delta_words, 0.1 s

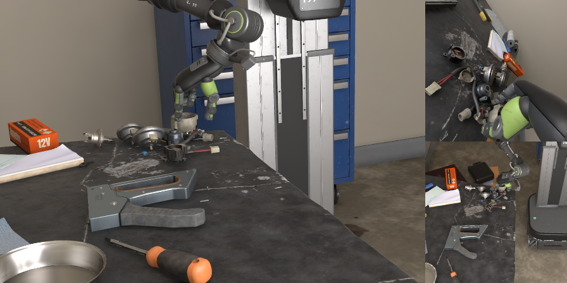R -60 378 1419, -2 98 21, -100 0 -7, 31, tips 16 18 113, 17 82 113, 6 50 71, -12 46 64, -25 44 58. Camera 429, -2 30 96, 100 5 0

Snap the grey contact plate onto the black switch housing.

R down 3 tipaway 0t500500500i500500501m500500500r500500500l500500500
